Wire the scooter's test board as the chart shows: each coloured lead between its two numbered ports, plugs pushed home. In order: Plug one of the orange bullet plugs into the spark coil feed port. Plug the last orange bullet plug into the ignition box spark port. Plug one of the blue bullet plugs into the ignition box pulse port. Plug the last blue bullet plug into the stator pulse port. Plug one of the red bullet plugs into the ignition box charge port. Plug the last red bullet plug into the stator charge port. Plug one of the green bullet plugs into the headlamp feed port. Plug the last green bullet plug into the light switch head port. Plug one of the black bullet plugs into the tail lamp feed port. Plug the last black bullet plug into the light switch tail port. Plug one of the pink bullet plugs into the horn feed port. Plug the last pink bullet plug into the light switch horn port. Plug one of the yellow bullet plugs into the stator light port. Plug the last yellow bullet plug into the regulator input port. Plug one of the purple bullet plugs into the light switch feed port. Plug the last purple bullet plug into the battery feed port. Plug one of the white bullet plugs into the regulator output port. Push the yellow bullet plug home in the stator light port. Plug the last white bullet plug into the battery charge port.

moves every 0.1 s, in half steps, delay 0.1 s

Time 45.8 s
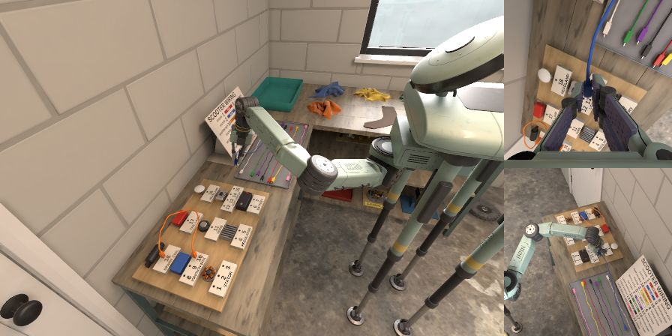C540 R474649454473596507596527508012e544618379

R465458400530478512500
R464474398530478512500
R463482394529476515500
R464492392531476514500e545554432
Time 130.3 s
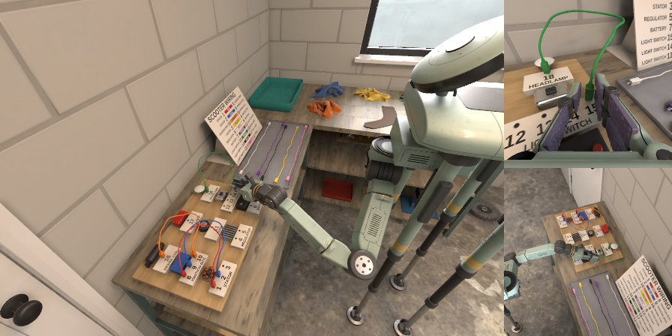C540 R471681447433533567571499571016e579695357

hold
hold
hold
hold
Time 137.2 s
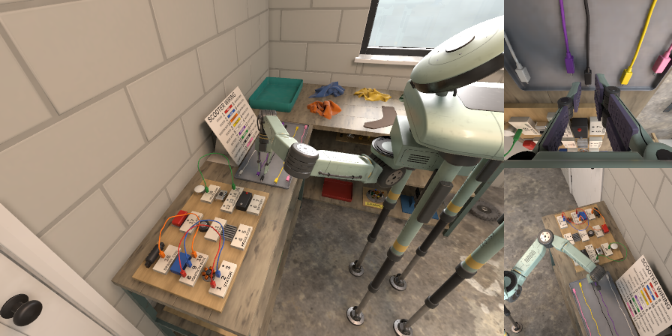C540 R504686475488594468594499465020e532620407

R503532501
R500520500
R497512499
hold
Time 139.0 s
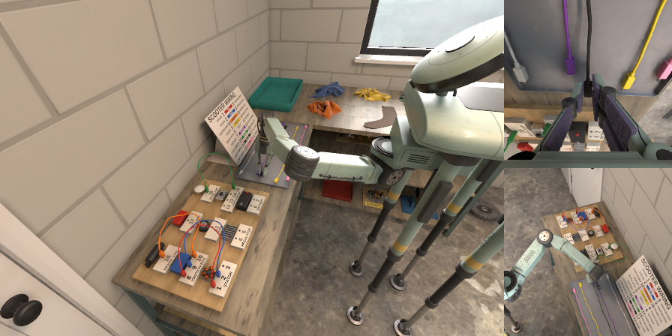C540 R503681474487596474595505470012e534618403

R487410488526478512500
R484410485528476513500
R482410481528478513500
R478412480526478514500
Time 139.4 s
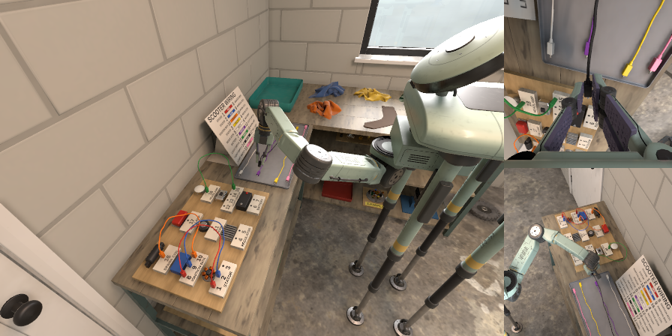C540 R501665472482598488598516486012e538613395

R475414479527478516500
R469418475529476515500e526498454
R461422470529476515500e512524457
R452432462528476513500e508534459
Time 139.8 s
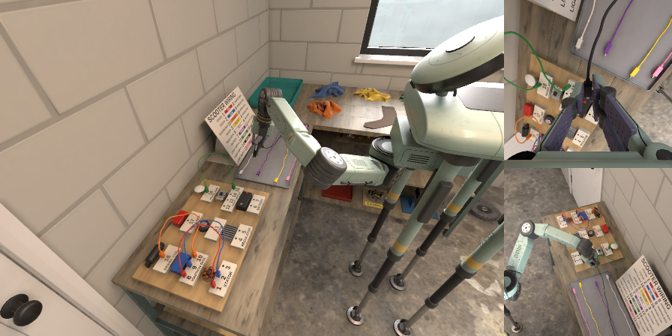C540 R494645466471596506595528509012e545611383

R444446459526478514500
R436458453527478516500
R433468450529478515500
R429482447529476515500
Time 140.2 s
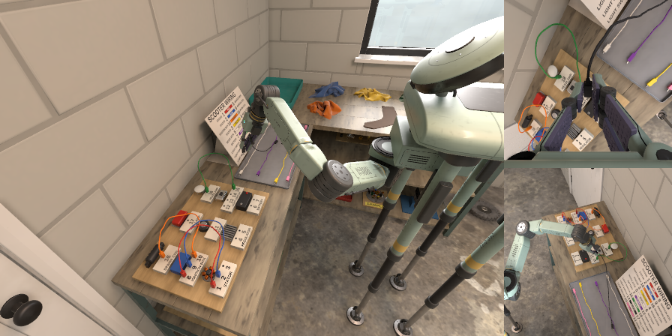C540 R482636457460590518590533529012e548616374

R424490445529476515500
R424498445529478515500
R427502446529478515500
R429506445527476516500
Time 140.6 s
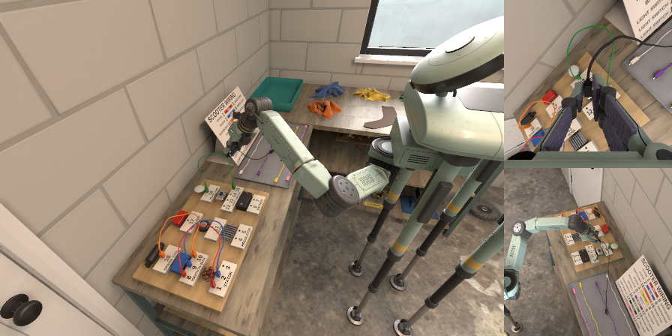C540 R466634446448581529580533551012e551625367

R427508448527476516500
R429518447529476515500
R430528449529478515500
R435542452529478515500
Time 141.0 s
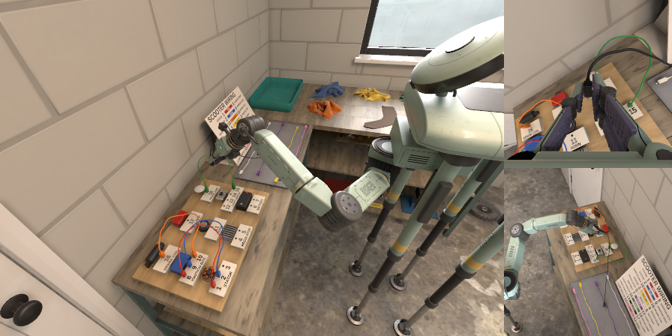C540 R452638435435568534566528569012e553635361

R444550459527478516500
R450566463529476515500
R458574468529476515500
R467582474529476515500e521604488
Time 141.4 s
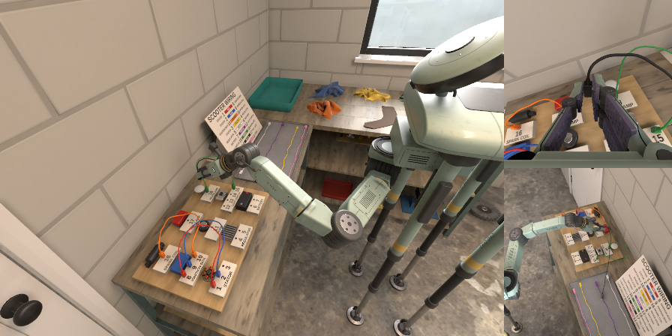C540 R441650427423554535551519584012e556651357

R471584474526478514500
R472586472526478514500
R472580464524478512500
R473570455519484510500
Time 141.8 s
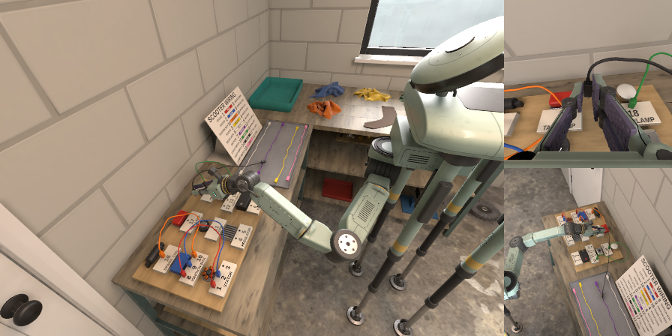C540 R436665422415542531538508592012e560667357

R472556447514488508500
R472538442
R475524443
R482510458
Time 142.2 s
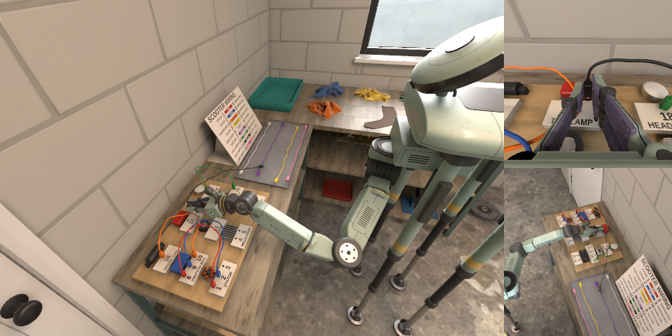C540 R429676409411535528531502595012e564679358

R491502476
R497500491
hold
hold
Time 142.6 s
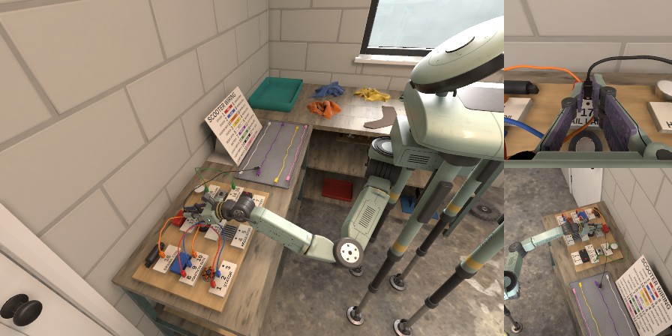C540 R428677406411535528531502595012e564679357

R500500500502500499500
hold
hold
hold
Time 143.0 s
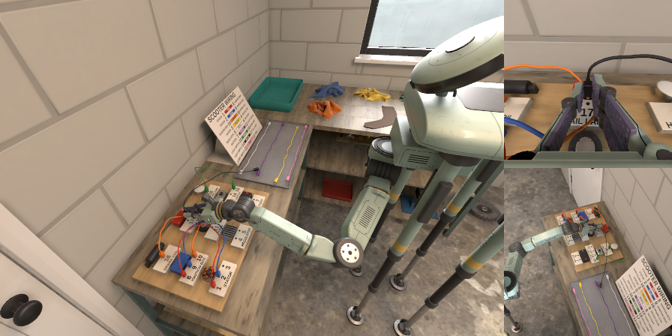C540 R428677406411535528531501595012e564679357

hold
hold
hold
hold
R502508499501500502500
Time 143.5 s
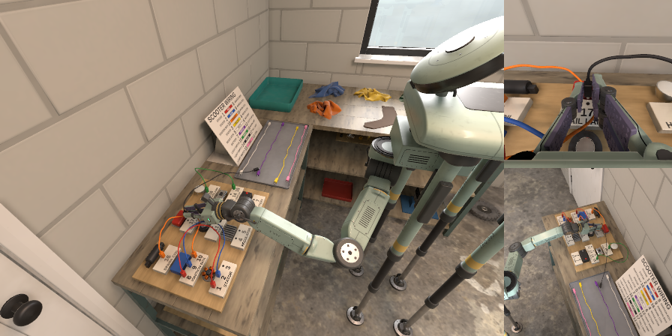C540 R428677406411535528531501595012e564679357

R502516499503500503500
R501522497
R499522498503500501500
R499524498
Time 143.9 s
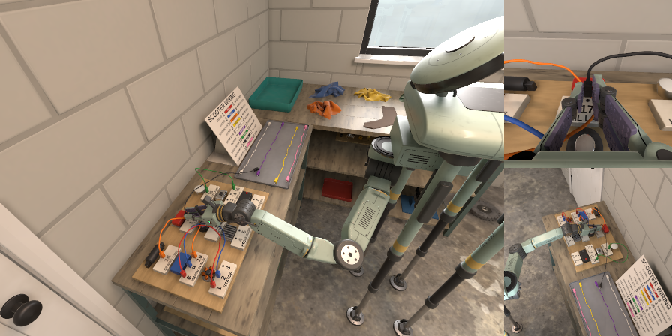C540 R428680406410534529531500595012e565682358

R500526500
R500528500e504506500
R500530500
R498530501
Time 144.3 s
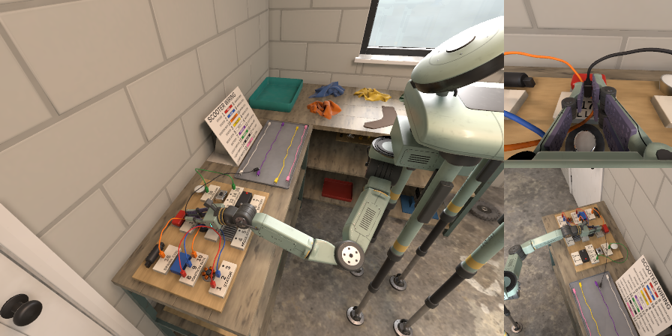C540 R429683406410531529531500595012e567684358

R496524501
R496514501
R496504501
R496502501
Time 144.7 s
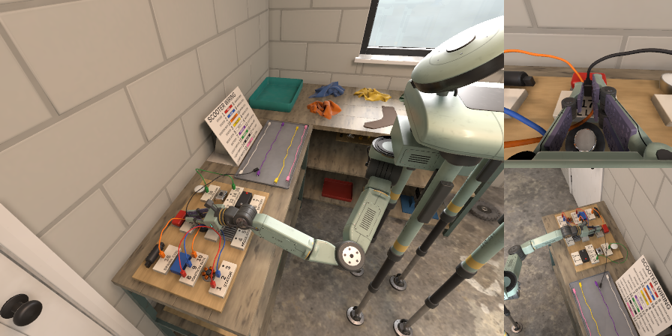C540 R429683406410532529531500595012e567684358

hold
R498502501
hold
hold
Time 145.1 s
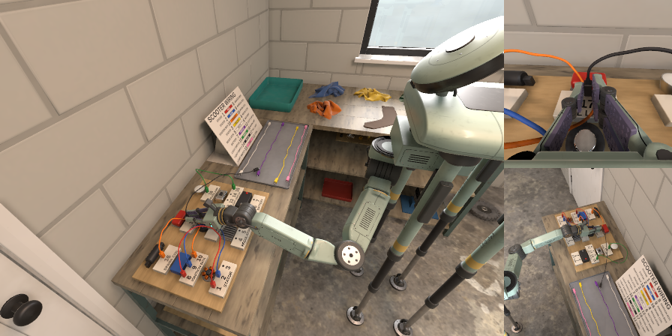C540 R429683406410533529531500595012e566683358

hold
hold
R498488501
R499472503
R501446508
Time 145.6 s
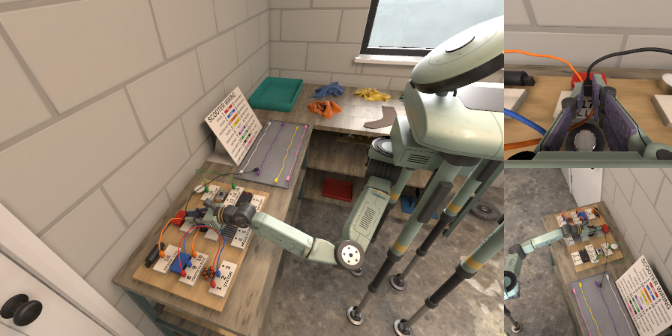C540 R429680406410534529531500595012e566682357

R505434519
R513442536
R519458551
R519478557
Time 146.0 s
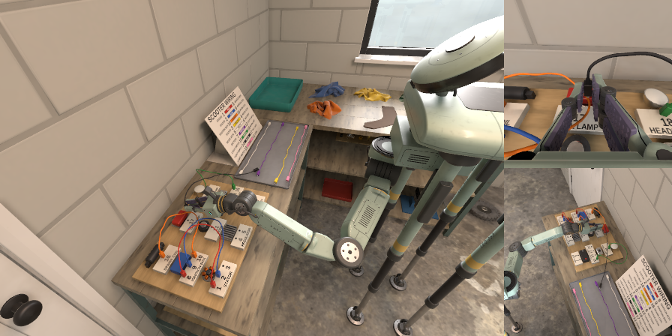C540 R430670411410534529531500595012e564678357

R518494553e491506510
R515502539e494504507
R509502524
hold
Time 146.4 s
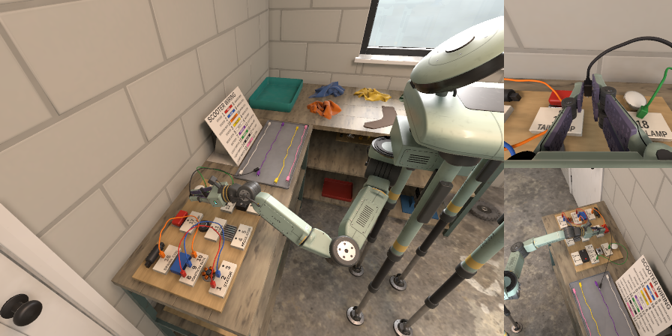C540 R434668421410533529531500595012e562679359

R501502504
hold
hold
hold
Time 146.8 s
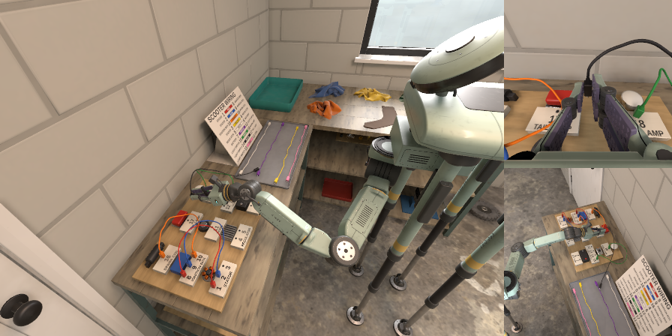C540 R434668421410533529531500595012e562679359

hold
hold
hold
hold
hold
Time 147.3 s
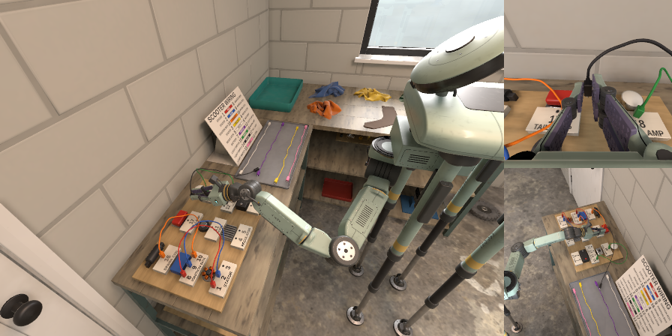C540 R434669421410533529531500595012e562679359

R498508494
R497518491
R494526485
R494530483
R493532481
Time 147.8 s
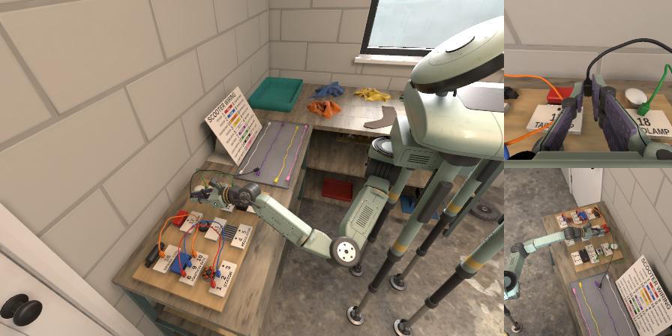C540 R433672419410533529531500595012e563681359

R494534479
R494532477
R493528475
R491518465
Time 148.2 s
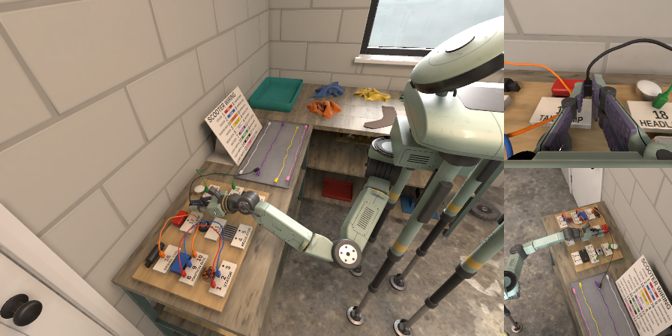C540 R432679415410533529531499595012e565684359

R491508452
R490500444
R490498444e510476481
R489500442
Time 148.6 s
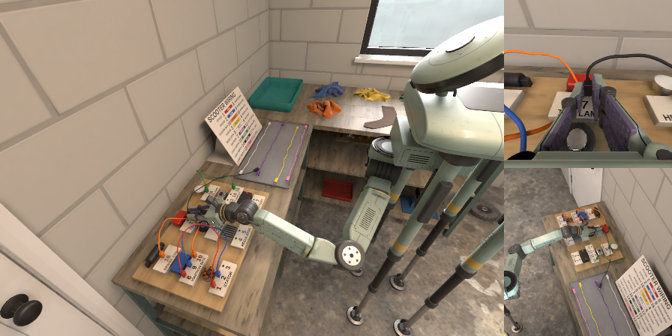C540 R430681405410533529531500595012e567681356

R490500444
R489500448
R492498462
R500490494
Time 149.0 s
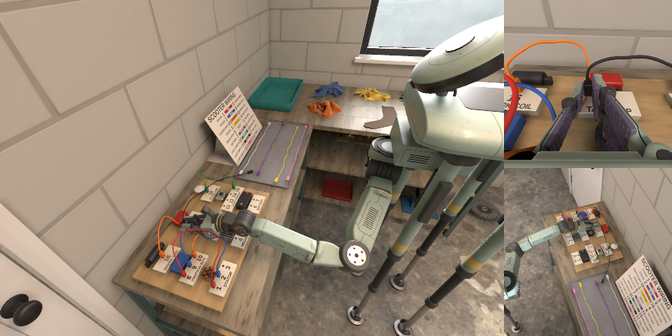C540 R428681395410533529531499595012e568678354

R505482526
R505482549
R502488552
R499494549
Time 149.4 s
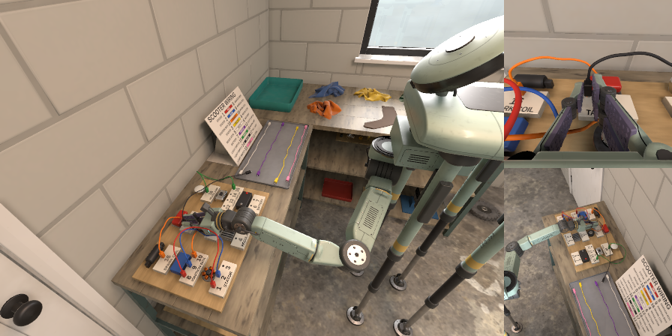C540 R428678400410534529531500595012e567678355

R499498537
R499500520
hold
R500500500
